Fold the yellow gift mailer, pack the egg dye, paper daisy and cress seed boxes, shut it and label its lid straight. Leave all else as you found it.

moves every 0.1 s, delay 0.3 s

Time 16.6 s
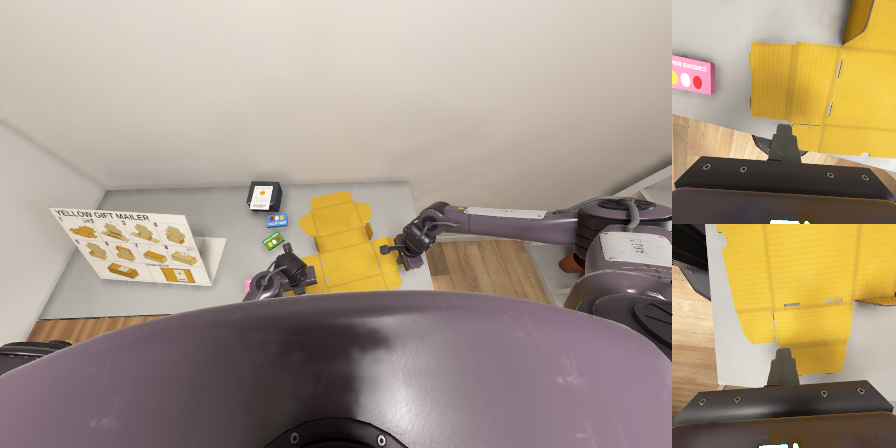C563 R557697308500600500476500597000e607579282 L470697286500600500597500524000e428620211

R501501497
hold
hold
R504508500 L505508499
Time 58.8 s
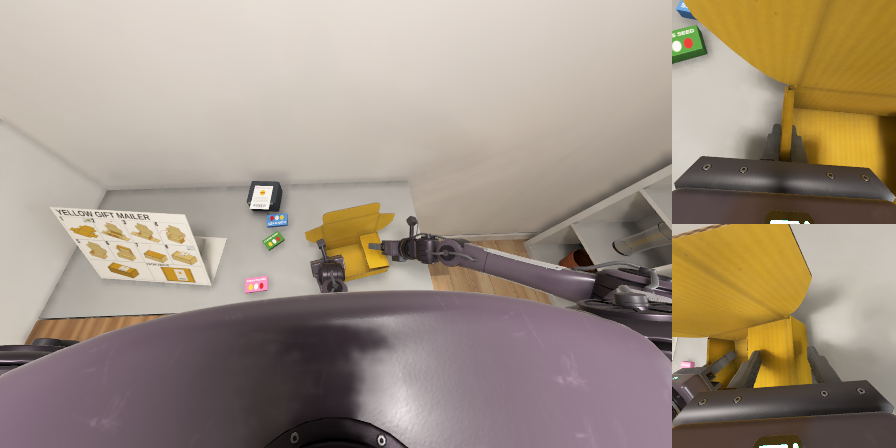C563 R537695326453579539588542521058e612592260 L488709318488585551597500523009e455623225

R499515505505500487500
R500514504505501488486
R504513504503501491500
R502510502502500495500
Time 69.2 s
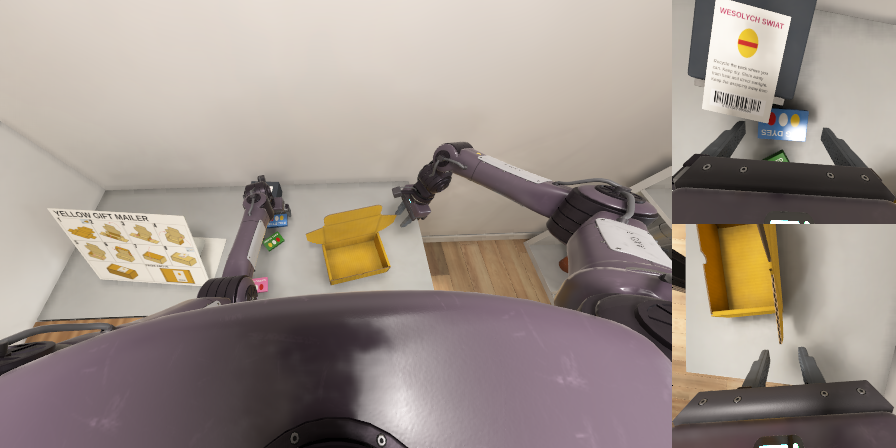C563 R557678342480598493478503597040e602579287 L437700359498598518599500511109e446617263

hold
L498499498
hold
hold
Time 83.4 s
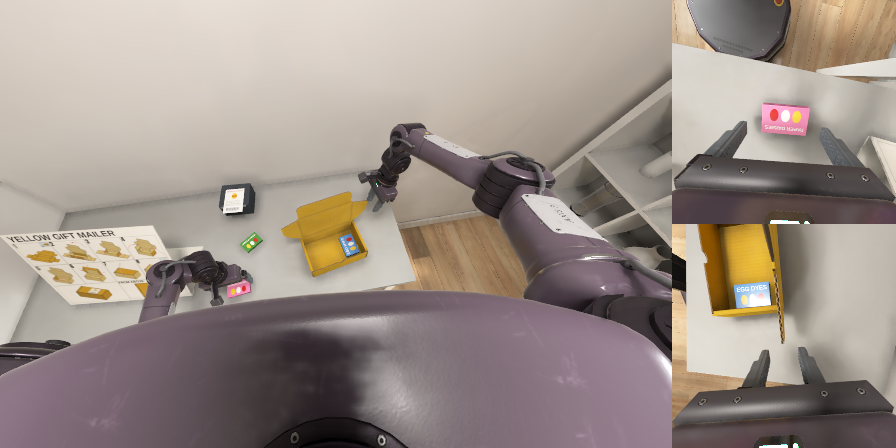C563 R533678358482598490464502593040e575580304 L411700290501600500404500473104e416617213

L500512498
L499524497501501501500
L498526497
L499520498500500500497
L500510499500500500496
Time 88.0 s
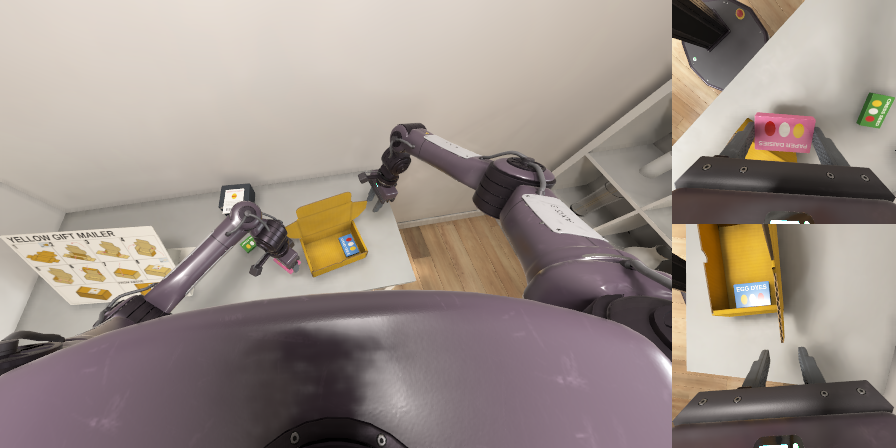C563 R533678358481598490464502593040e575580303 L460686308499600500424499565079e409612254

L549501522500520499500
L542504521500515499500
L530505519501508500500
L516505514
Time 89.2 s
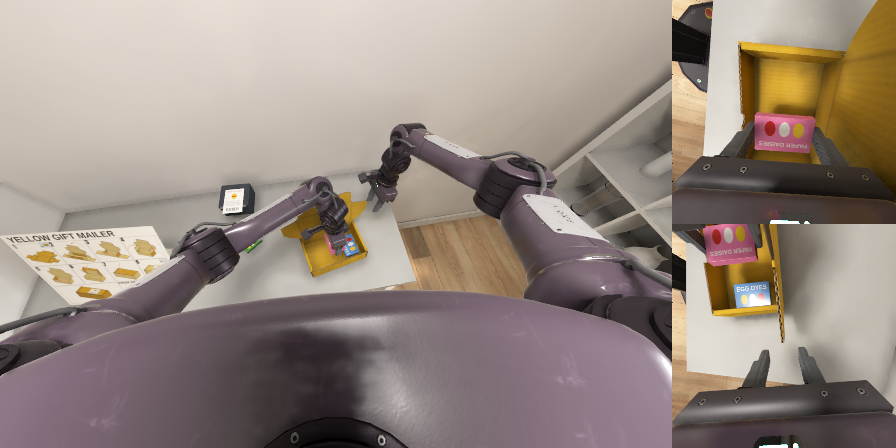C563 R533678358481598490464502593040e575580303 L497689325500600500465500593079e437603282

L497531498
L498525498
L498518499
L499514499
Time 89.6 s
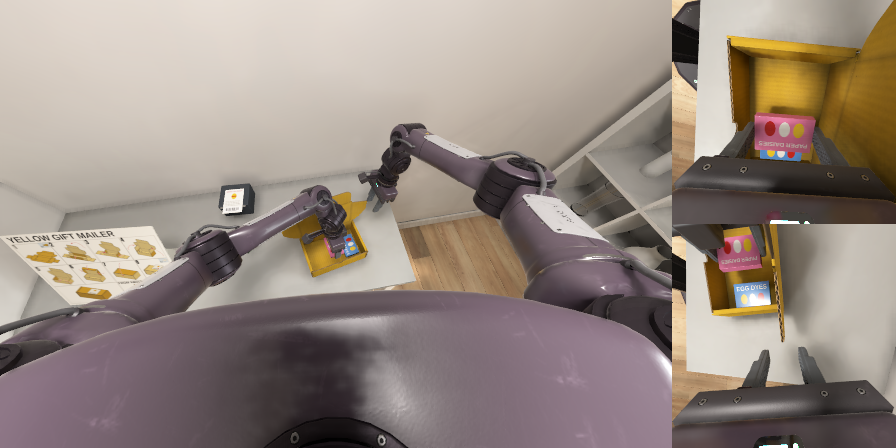C563 R533678358481598490464502593040e575580303 L496698325500600500464500593079e438604281

L499513498500500499511
L499507499
L499501499
hold
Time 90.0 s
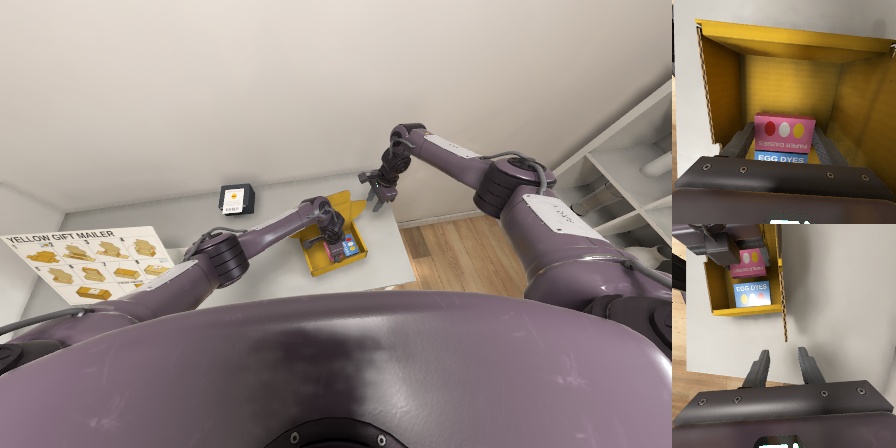C563 R533678358481598490464502593040e574580303 L496708325500600500464500593079e442605280

hold
hold
hold
hold
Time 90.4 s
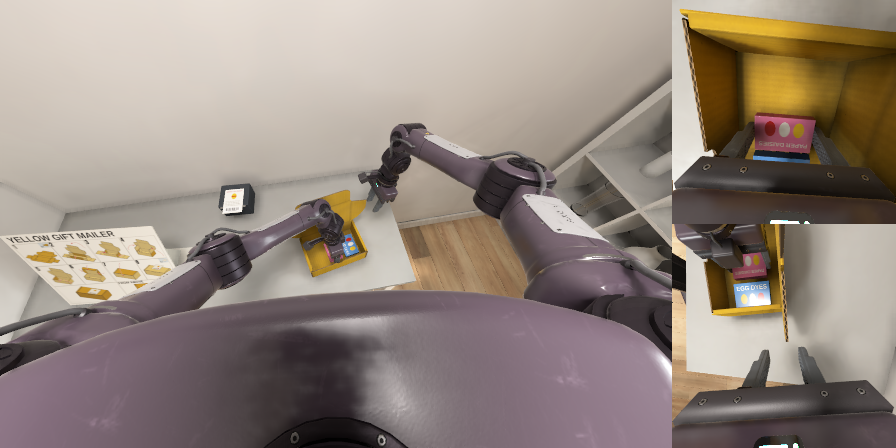C563 R533678358481598490464502593040e574580303 L496710325501600500464500593079e443605280

hold
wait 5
L499487498
L499473498
L498461498e484498501
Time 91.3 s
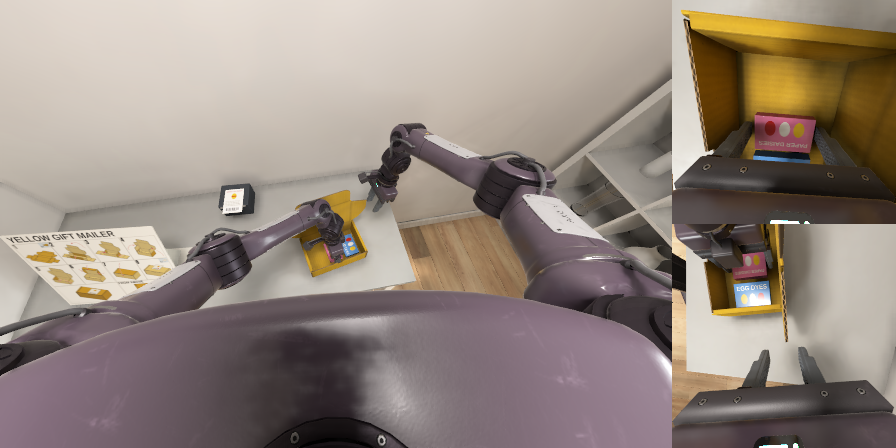C563 R533678358481598490464502593040e574580303 L496710325501600500464500593090e443605280

L496455494500499500509
L486460485500492501500
L474471477500484501500
L463484474499476500500
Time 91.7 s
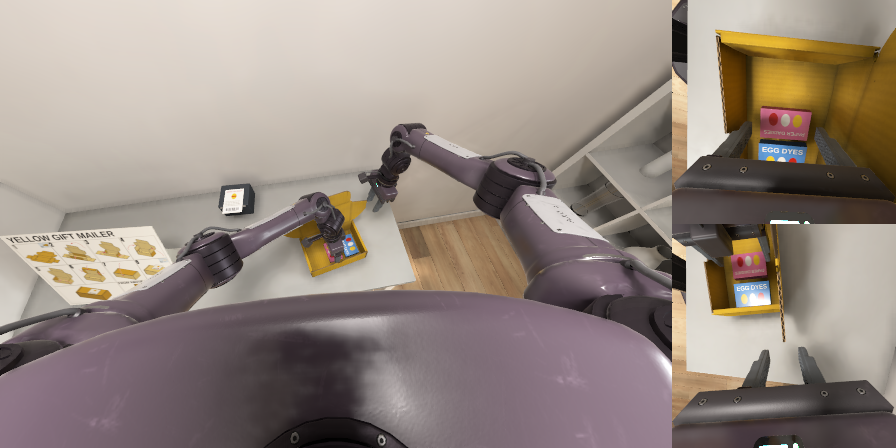C563 R533678358481598490464502593040e574580303 L495700324501600500464500593090e437605280

L455494475499470500500
L451498476500467500500e456496481
L452499477500467500500e453485488
L452498479499467500500e454479490
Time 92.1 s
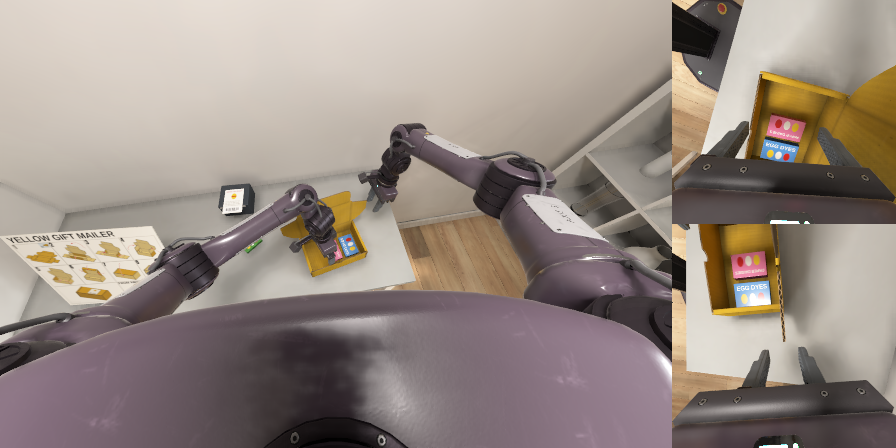C563 R533678358481598490464502593040e574580303 L486686317500600501445500583099e424608274

L452498481499467500500e458480485
L451498487499466500500e465484479
L451499494499466500500
L452501507500467500500
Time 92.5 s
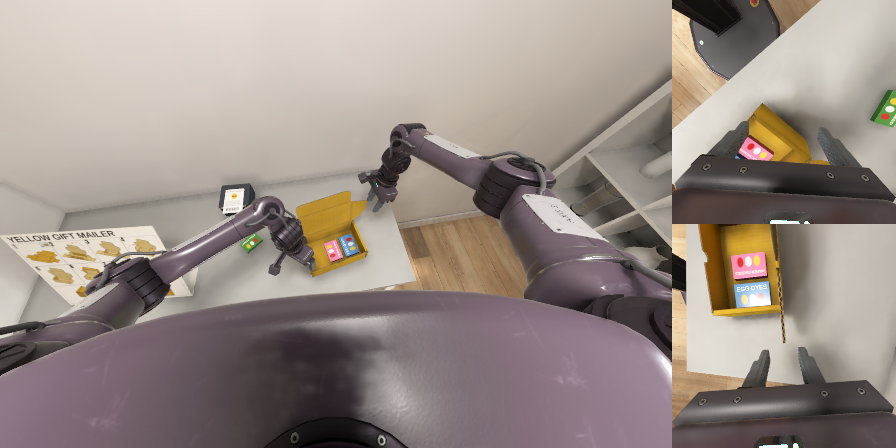C563 R533678358481598490464502593040e575580303 L465686307500600500412500547099e404603266

L455502519500467501500
L458503529500467501500
L462503534500467500500
L464505535500468500500
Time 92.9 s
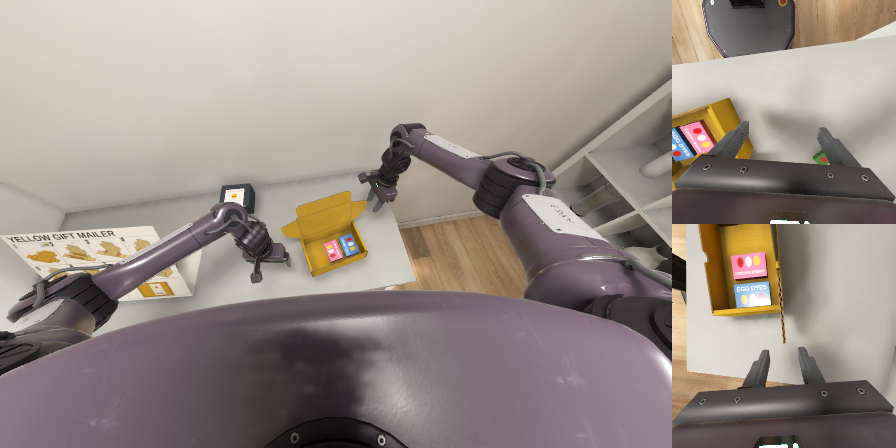C563 R533678358481598490464502593040e575580303 L444686306500600500400500497099e390597257

L466508534500471501500
L470516531500477501500
L474523527501483500500
L482524519501491500500
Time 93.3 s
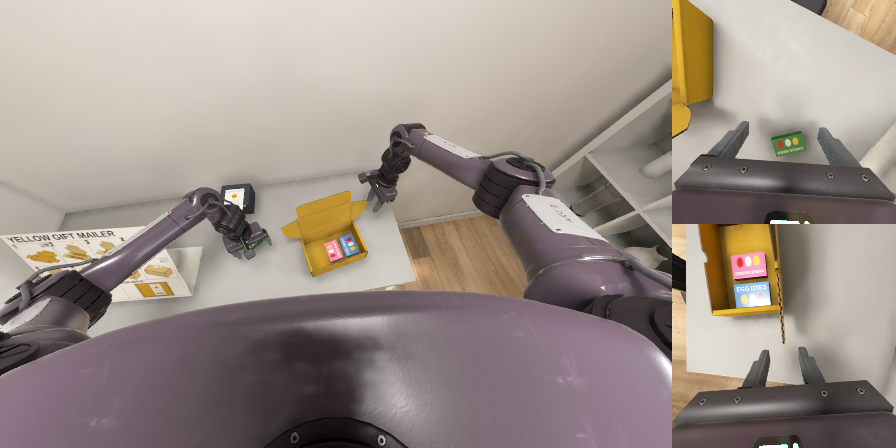C563 R533678358482598490464502593040e575580303 L426688320500600499414500449099e390595259

L489519510
L496510504
hold
L501499499
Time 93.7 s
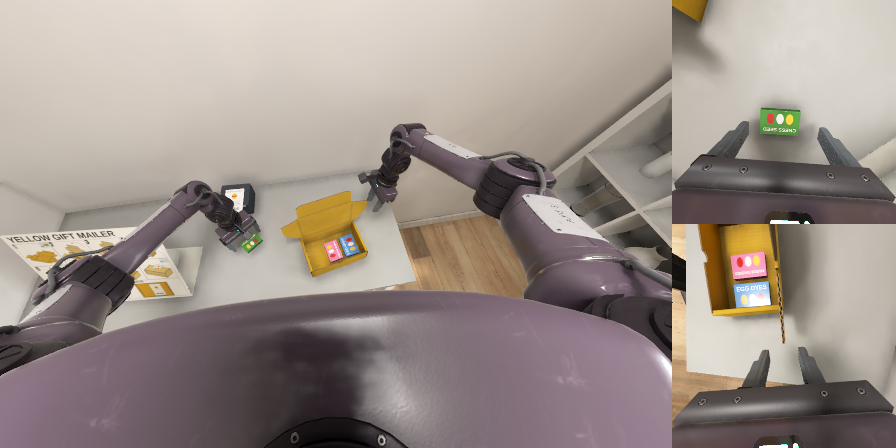C563 R533678358482598490464502593040e575580303 L415697332501600499431500428099e397597266

hold
L501502499
L502512500500499501500
L504523501501498501500
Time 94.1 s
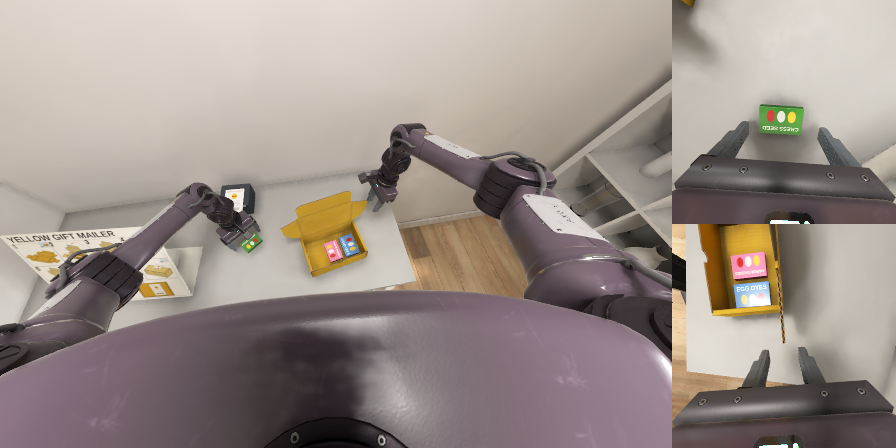C563 R533678358482598490464502593040e575580303 L413700334500600500431500428099e398597267

L504524501501498500500
L502520500500499500497
L500510499500500500496
L500502499
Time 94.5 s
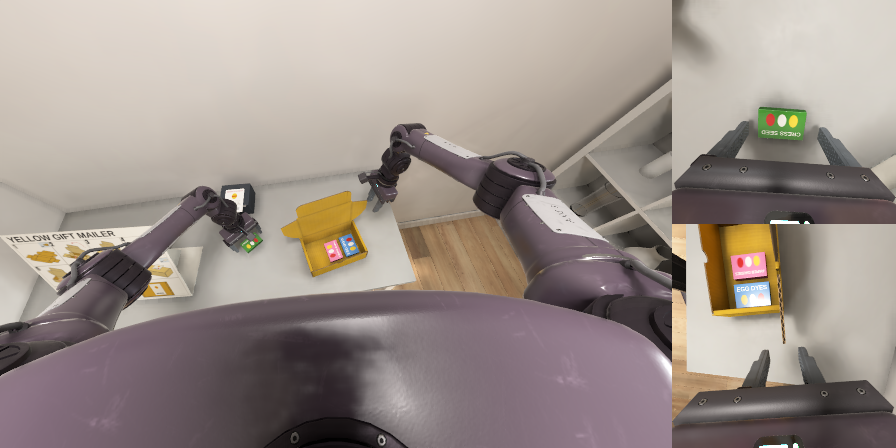C563 R533678358482598490464502593040e575580303 L414705334499600500432500427099e402599269

hold
L500499498500500500497
hold
L501498499500500500497
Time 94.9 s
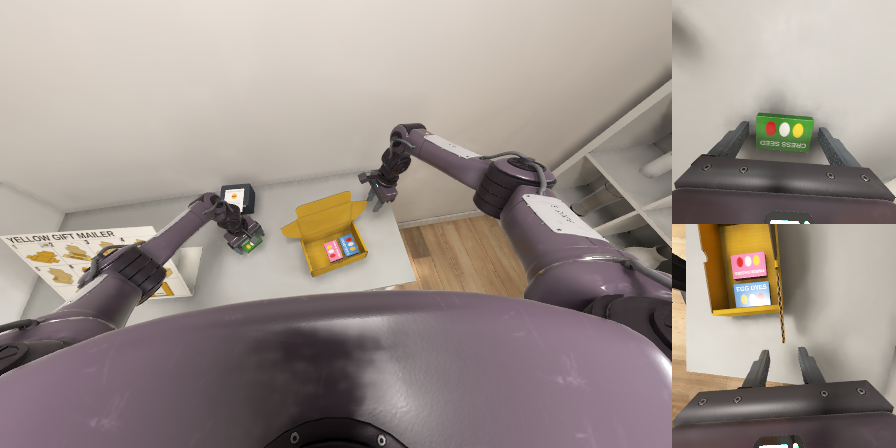C563 R533678358481598490464502593040e575580303 L414711334500600500432500427095e406601271

hold
L501499499501500500497
hold
L500499498500500501497
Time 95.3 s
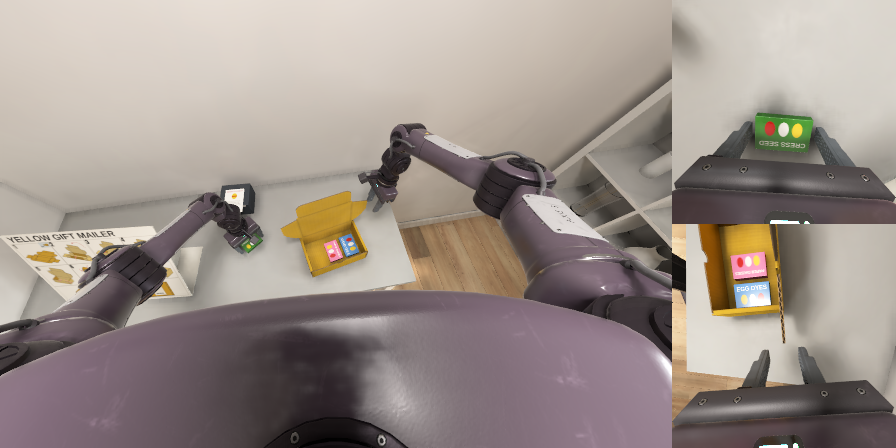C563 R533678358482598490464502593040e575580303 L414711334500600500432500427089e406601271

hold
L501498499500500500497
hold
L500499498500500500497
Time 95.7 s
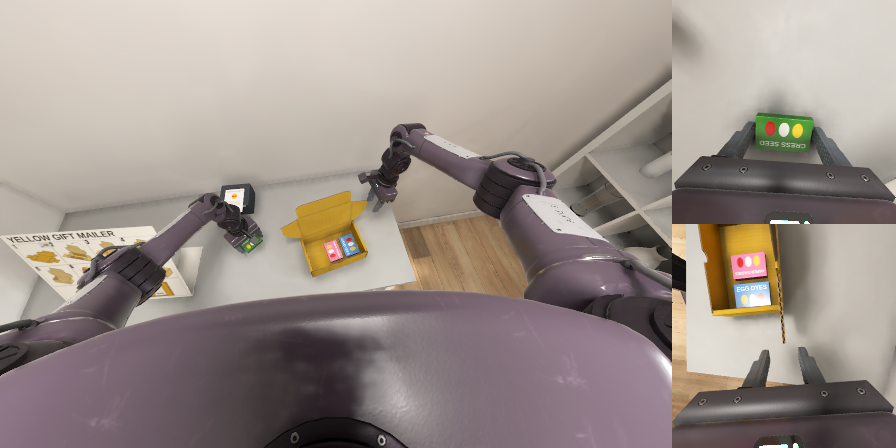C563 R533678358482598490464502593040e575580303 L414711334499600500432500427083e406601271

L500499498
L500499498500500500497
hold
L501498499500500500497
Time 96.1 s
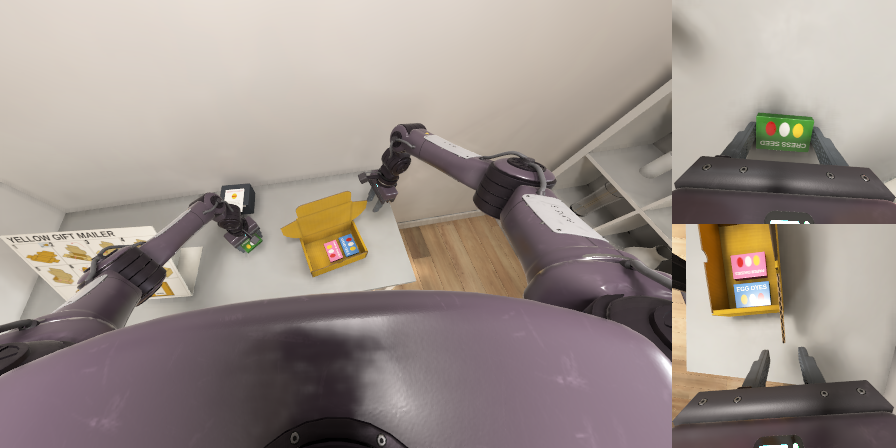C563 R533678358482598490464502593040e575580303 L414711334499600500432500427077e406601271

hold
L501497499
L501486498500498500500
L503473496500496500500
L508460493500490500500
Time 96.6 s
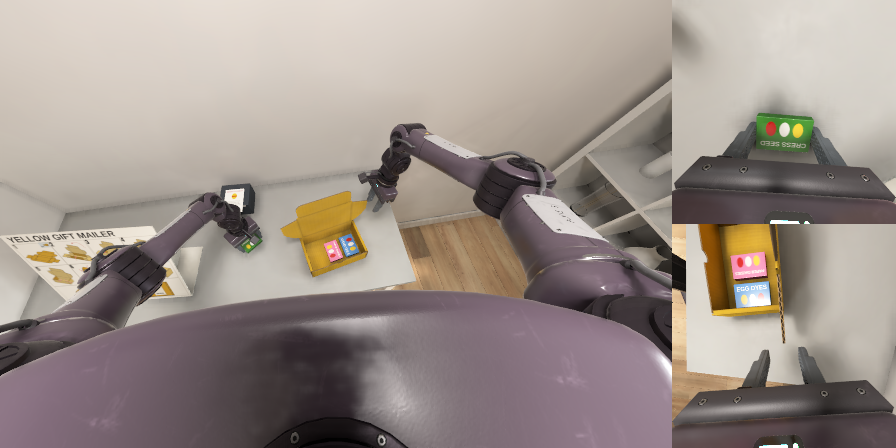C563 R533678358482598490464502593040e575580303 L414711334499600500432500427074e406601271

L514454487500484500500
L523458479500480500500
L531469471500477500500
L538482467500477500500
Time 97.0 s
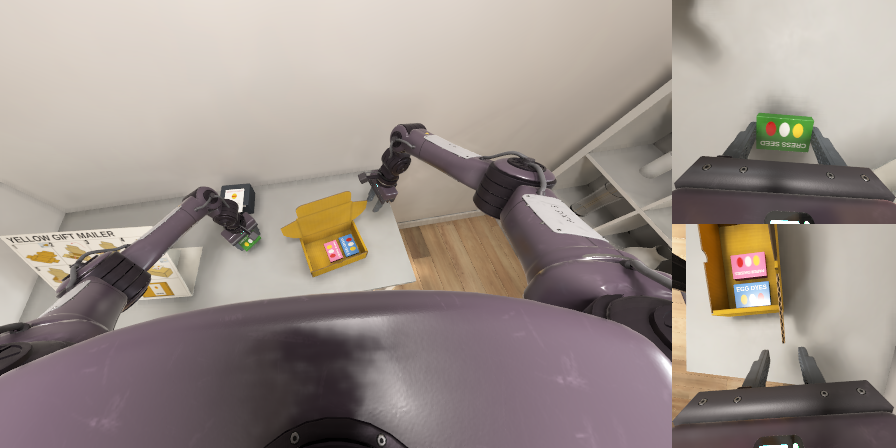C563 R533678358482598490464502593040e575580303 L416701333499600500438500422074e399599266

L542491465499478500500
L544496466499479499500e505508494
L546498469500479499500e504502504
L549499477500478500500e510501516
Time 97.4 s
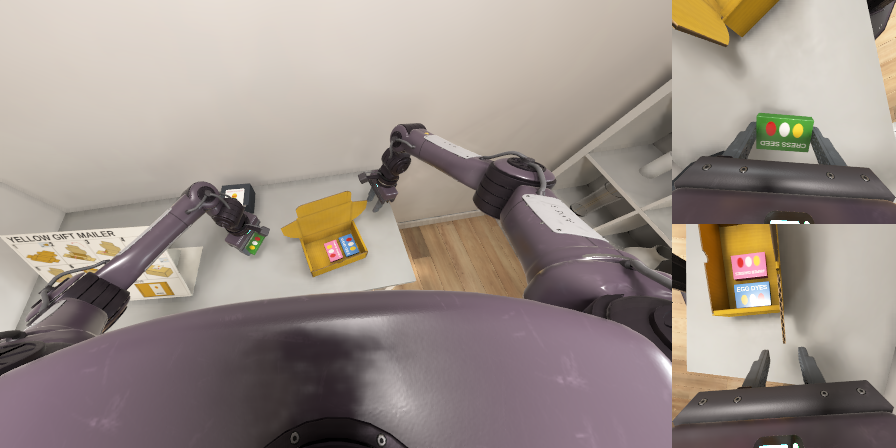C563 R533678358482598490464502593040e575580303 L428687322499600501466500406074e394600258

L553499486499478500500e519502526
L554499497499479500500e527502533
L553500507500479500500e533499538
L551502515500481500500e537496539
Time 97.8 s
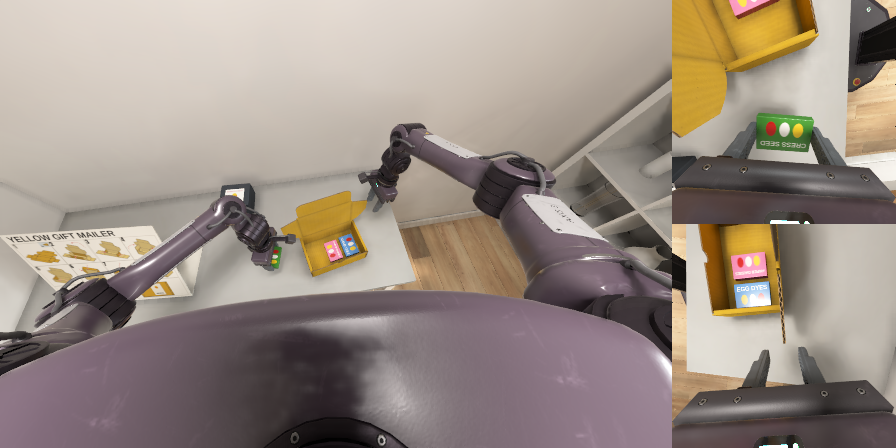C563 R533678358482598490464502593040e575580303 L448686310499600500498500400074e397602258

L545504519500485500500e540498532
L533505519500491500500
L521506516
L510503509500499499500
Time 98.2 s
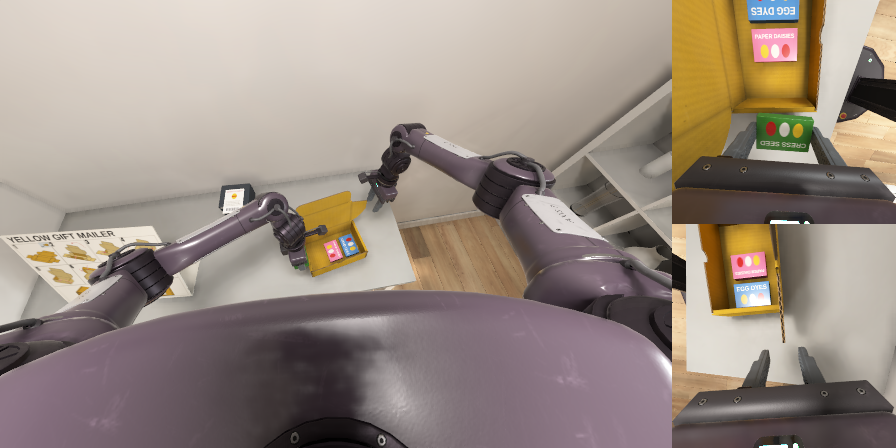C563 R533678358481598490464502593040e575580303 L471686312499600500528500404074e410602273

hold
hold
hold
L499513500
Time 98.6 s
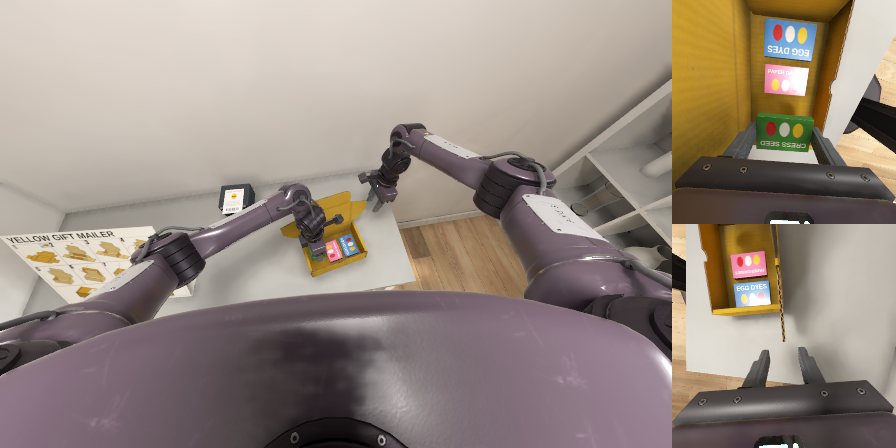C563 R533678358481598490464502593040e574580303 L481689319499600499536500407074e421602279

L498526500501501500500
L498532500
L498531501
L498526500
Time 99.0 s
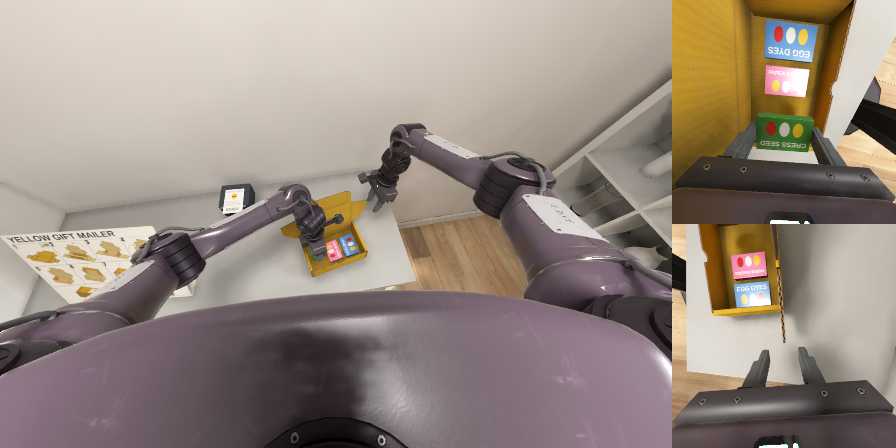C563 R533678358481598490464502593040e575580303 L482691319500600499536499407074e422603279

L499519499501501499500
L500515499
L500512499500500500511
L499507499
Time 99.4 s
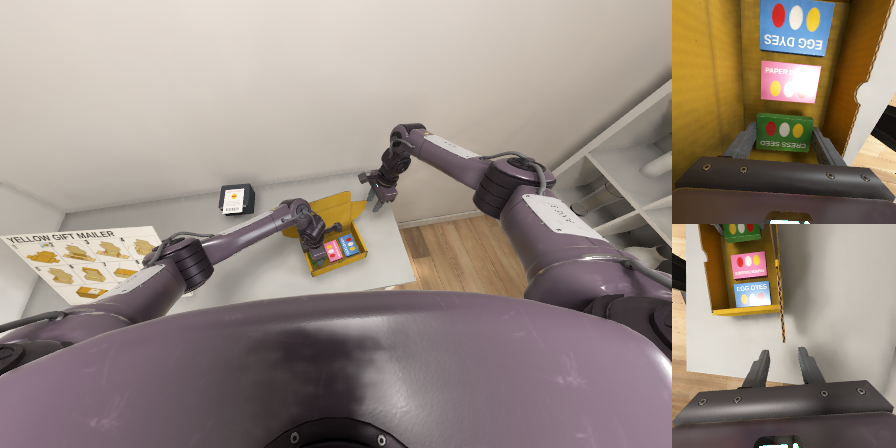C563 R533678358481598490464502593040e575580303 L481705320499600500535500407074e425605277

hold
hold
hold
hold
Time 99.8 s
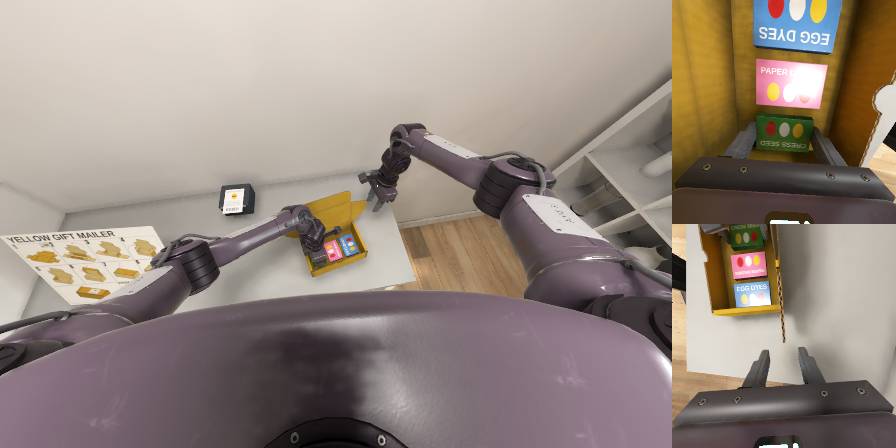C563 R533678358481598490464502593040e575580303 L481710320500600500535500406074e427606277

L500499499
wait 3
L499487499
L499474498
L499463498
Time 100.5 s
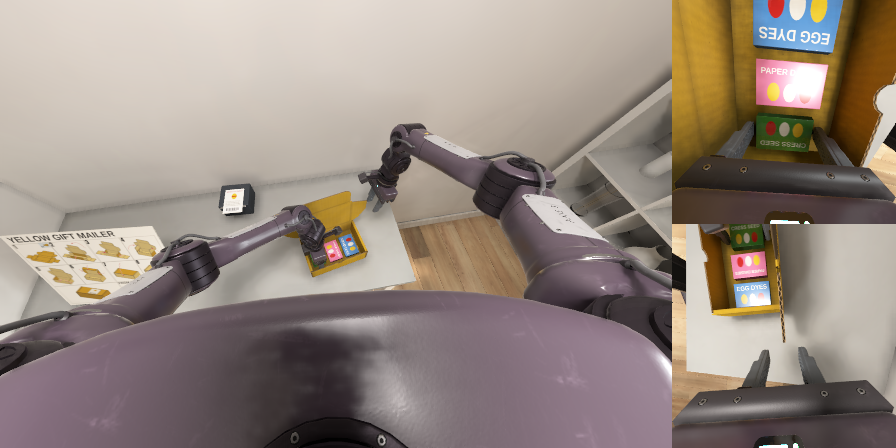C563 R533678358481598490464502593040e575580303 L481710320500600500535500406085e427606277

L497457495500500500460
L489458490500500498460
L478465485500500497460e466491492
L465475485500499495460
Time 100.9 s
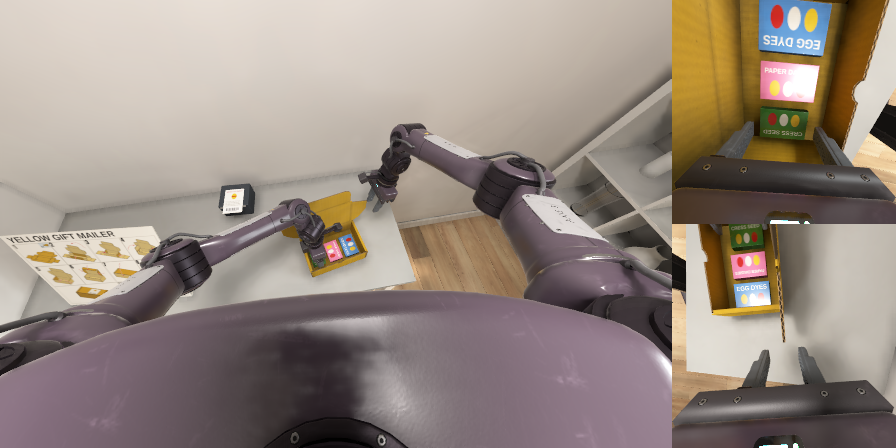C563 R533678358481598490464502593040e575580303 L481700319500600500535500406085e423605277

L456483490500499494474
L452488496499500493500
L454488503500500492500
L462489515500500492500
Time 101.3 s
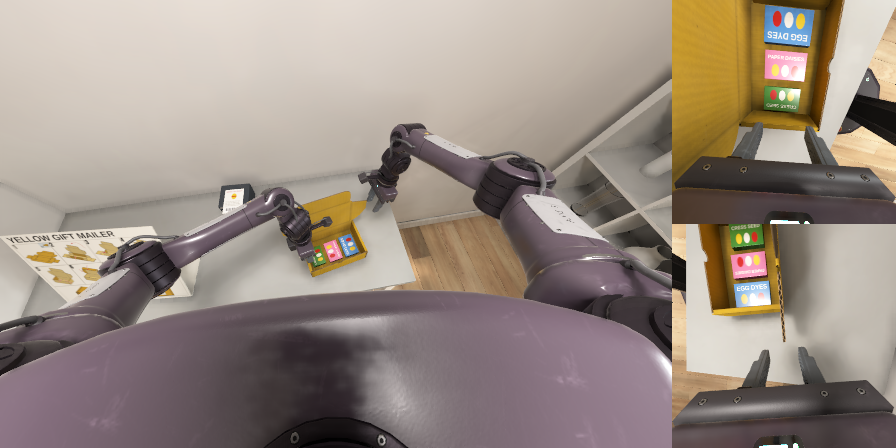C563 R533678358481598490464502593040e574580303 L472685315505600501535500406052e408601273

L471491527500500493500
L482494529500499494500
L491496523501499496500
L497498512
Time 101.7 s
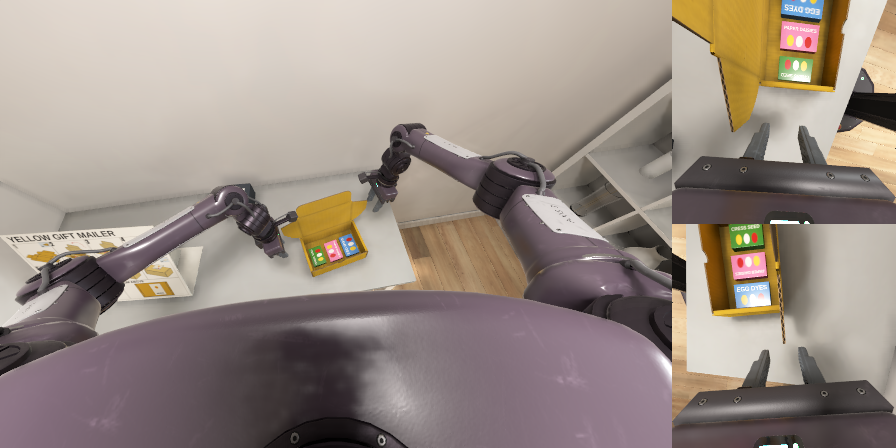C563 R533678358482598490464502593040e575580303 L453680317516599501535495406041e393594264

L499498502500500500500
hold
hold
hold
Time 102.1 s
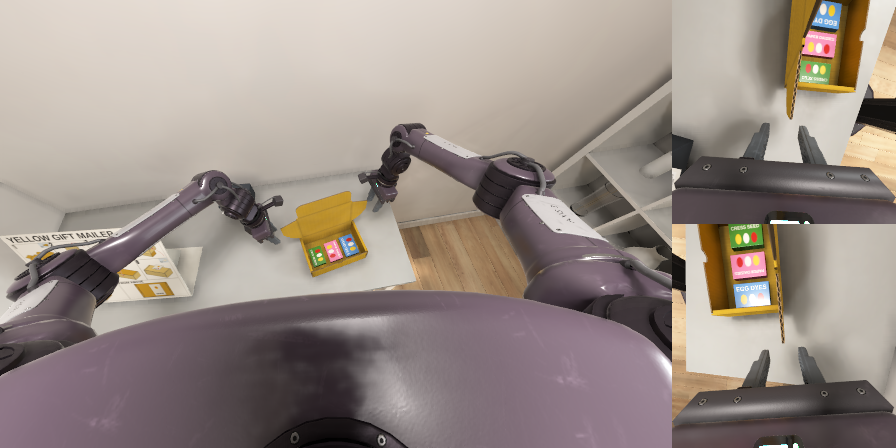C563 R533678358482598490464503593040e575580303 L447678327522598502536494407041e392592266

hold
L501500500
L502500500
L501500499
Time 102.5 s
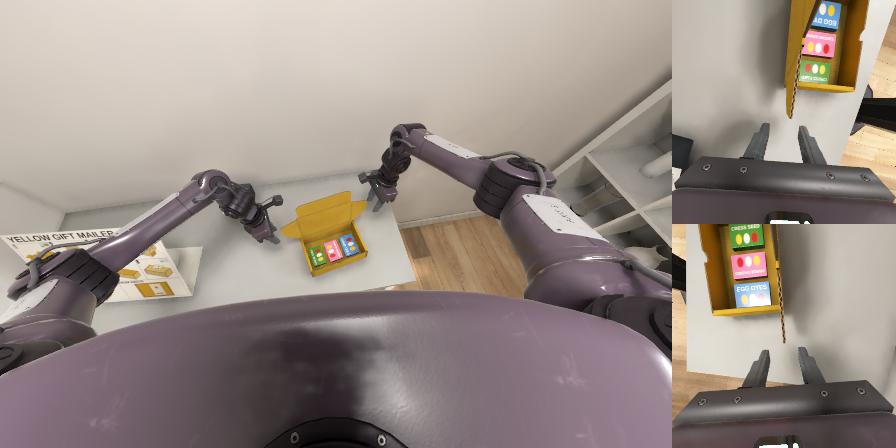C563 R533678358481598490464502593040e575580303 L447678327522598501535493407041e392592266

hold
hold
hold
R491497496500501500500 L512497501502499501500
R481496493499502500476 L522496503503498501476
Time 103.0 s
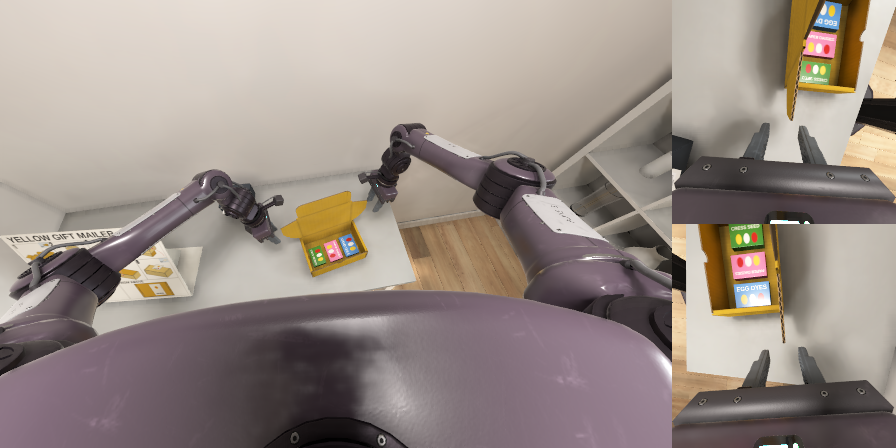C563 R533678358481598490464502593040e575580303 L448678327522598501535493407041e392592267

R478496491 L525495505502499501500
R480496491500501499460 L521496506501500501460
R486497493 L515497505
R493498495 L508498502
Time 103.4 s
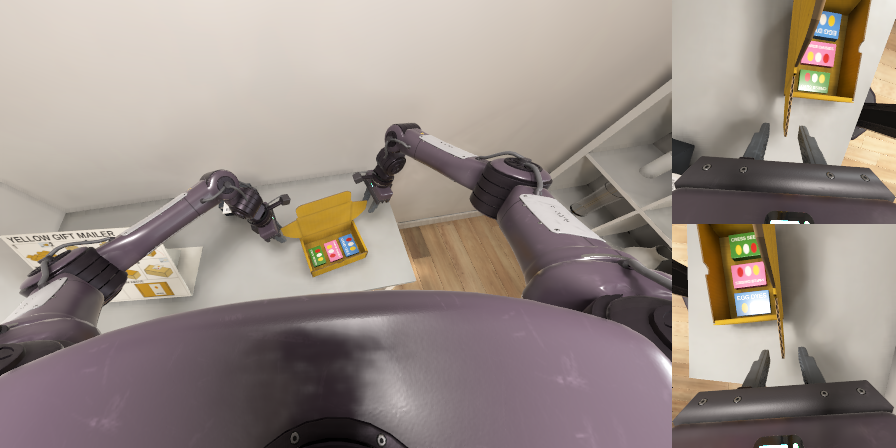C563 R527677357481598490466503594040e574581303 L454677329521598504537496407041e394593268

R498499497 L503499500
R500499498500501500500 L501499498500498500500
R501499496500510500500 L502499496500490500500
R502499492500520500500 L503499494500481500500
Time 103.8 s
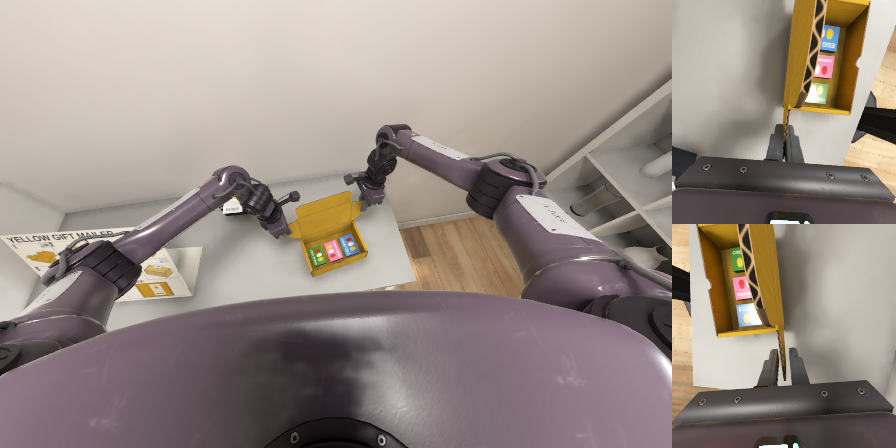C563 R522677354482598490467503594007e572581303 L459677331520598505537497407003e398594271

R502499487502530500500 L507499490502471501500
R502500483503538501500 L510500487503462502500
R500500481504544502500 L513500486504456501500
R497501481504547503500 L515501488505453501500
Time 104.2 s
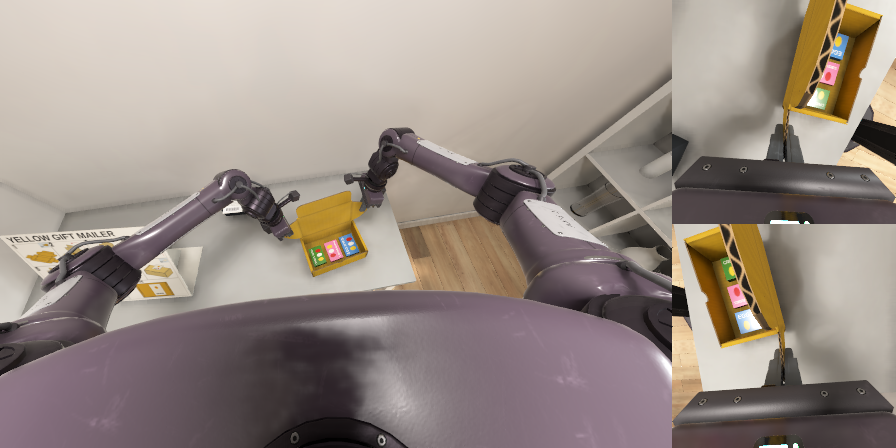C563 R523676352481598494487503599002e576583301 L460677329518598509555497417002e398596269

R493501483504548503500 L517501492505452500500e520520494
R491502485503547504500 L517502495505453499500
R490502487503544505500e500515486 L516502497505456499500
R490501490503539504500 L514501499505461498500
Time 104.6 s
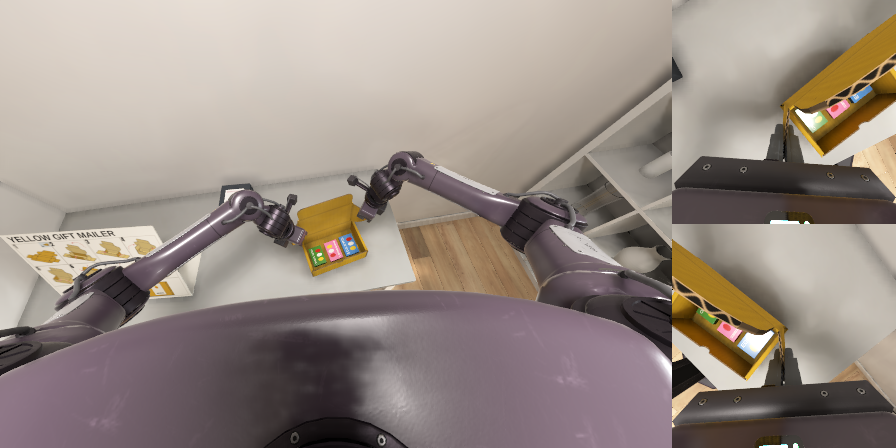C563 R522677346481597514552497586002e590590290 L465677324505597523595503469002e399602263

R491501493501530503500 L510501500503470498500
R493500496500521502500 L507500500502479498500
R496500498500511501500 L503500500501489499500
hold
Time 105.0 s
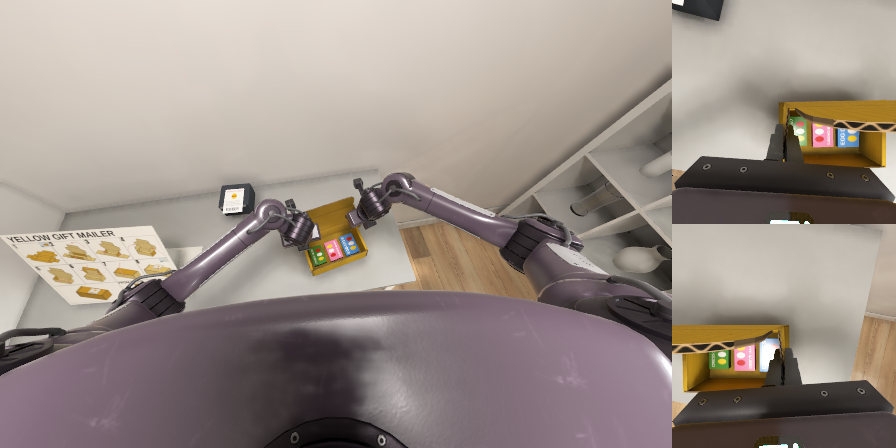C563 R518677341489595528592499538002e591597283 L471677323490595529595501531002e412612259

L500500499
L500500499500500500500
hold
hold
R500500498
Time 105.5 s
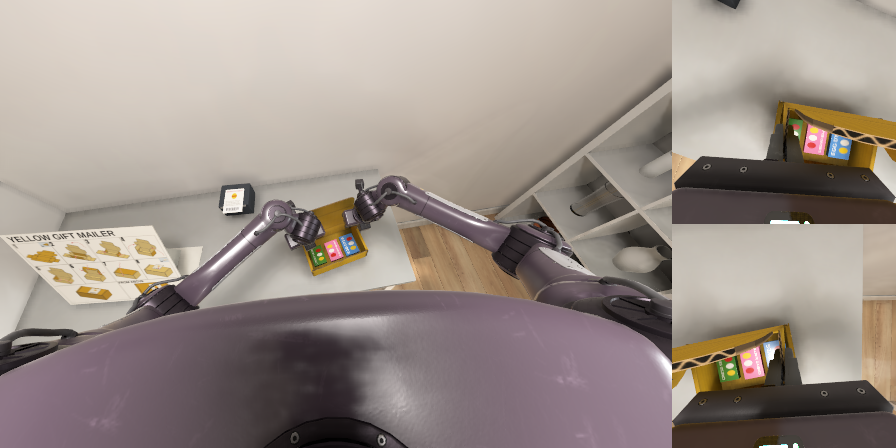C563 R516677340491595529597501525002e589600282 L473678324487595528590499544002e417615257

R501500498
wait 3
R501502497504500501500 L501501497504499501500
R502504495508500503500 L502503496508498503500
R503506492512500504500 L504505493512499504500
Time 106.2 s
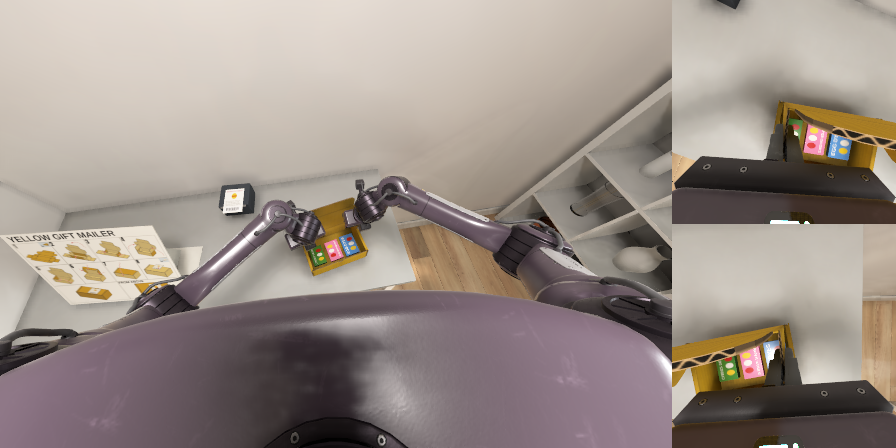C563 R517677340491595529597501525002e589600281 L473678324487595528590499544002e417615257

R503508491514500505500 L504507492514500505500
R502509490515500506500 L504508490515500506500e488475530
R502510491516499506500 L504509490516501507500e501476535
R502512492516498506500 L503510491516502507500
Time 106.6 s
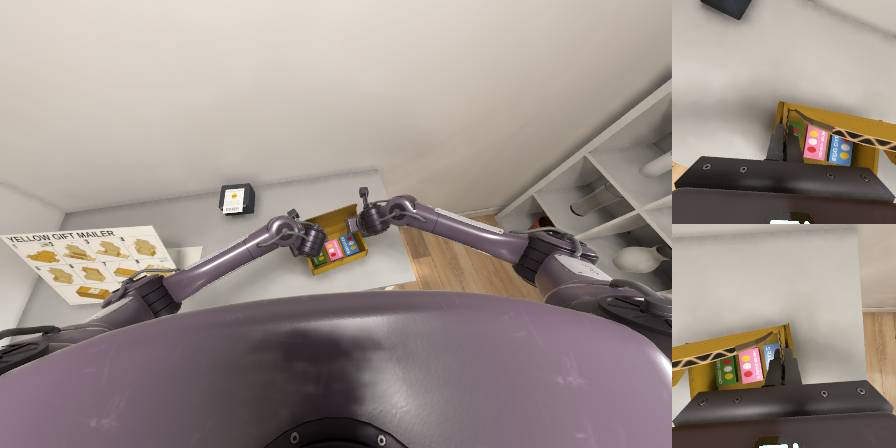C563 R518679338486590542597503526002e596598277 L474679322482589541589497545002e410610261

R502512492517498505500 L502511492516502507500
R503513493517497504500e494514488 L501512492517503509500
R504515494520495503500e489519485 L499514491517506512500
R504515495520494501500 L498514492517506513500
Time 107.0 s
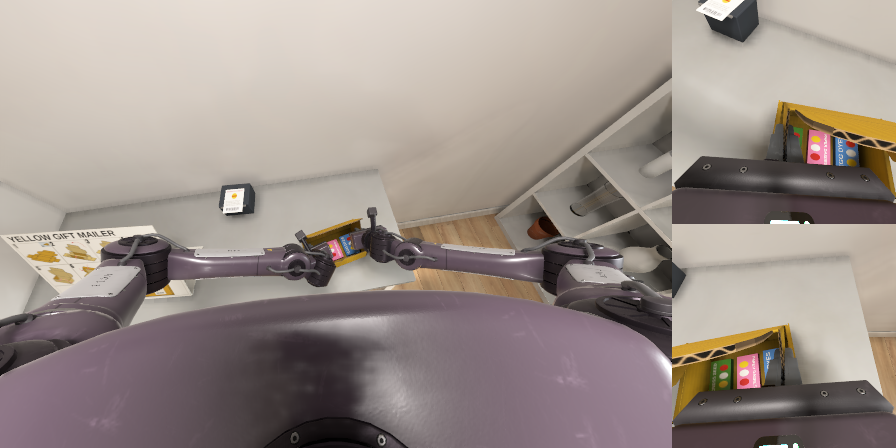C563 R519684335478574563596505528002e603596272 L475684319474575561590496543002e410599277

R504513496516496500500 L499512494514504510500
R502509497511498501500 L499508496511503507500
R501506498507499501500 L499505497507501504500
R500503499503500500500 L499503498504500502513
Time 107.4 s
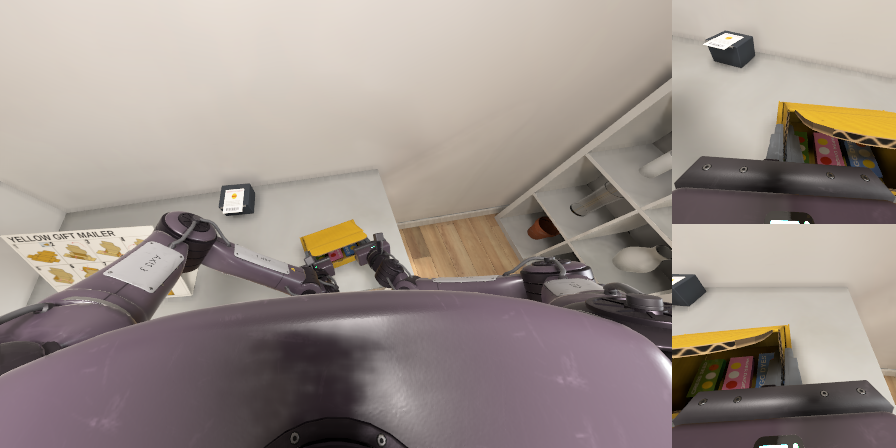C563 R520689333469550581593499536002e598603266 L474689316469551580593501535002e427597287

R500502499501500500500
hold
hold
hold
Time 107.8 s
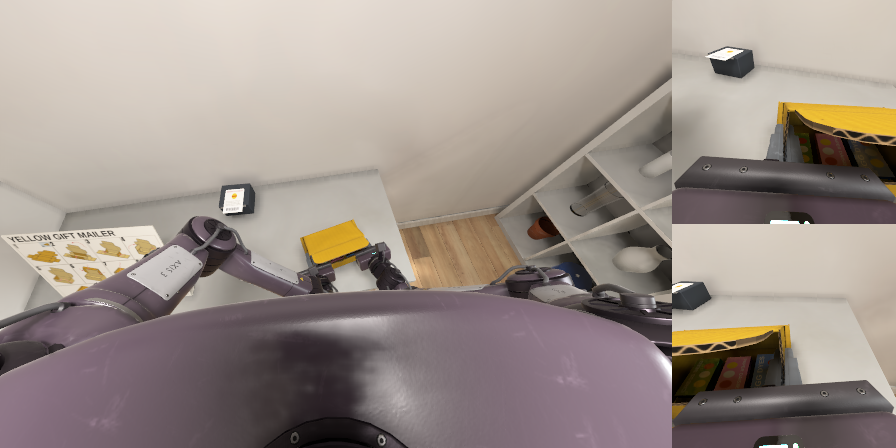C563 R521691333467541585593497537002e593608264 L475691316468542585594502534002e436600286

hold
L502497495
L505493486
L509488475
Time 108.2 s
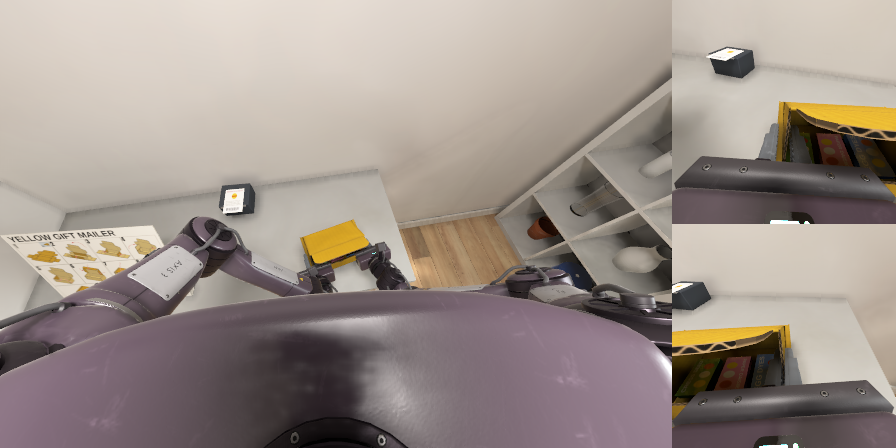C563 R521691333467541585593497537002e594608264 L475691316468541585594503534015e436600286

L512483465
L503484463495500498500
L482492467485500494500
L463499477478500491500
